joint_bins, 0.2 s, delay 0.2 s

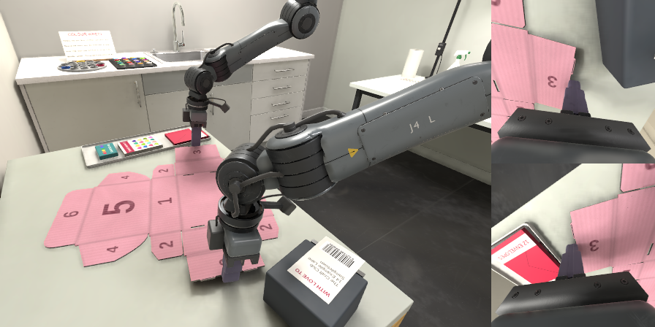R joints -9 15 -5 78 -24 -59 28, 350 -296 29, 10 -1 -99, -5 100 -1, 0. L joints -13 14 -15 83 -15 -61 34, 323 234 29, 10 2 -99, -5 100 1, 0. Torso joints 733. Base. Camera 379 541 441, -21 -83 -51, -98 22 4

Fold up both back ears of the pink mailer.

125 125 129 139 126 119 131 1 126 127 126 138 129 120 130 0 128 128 128 128
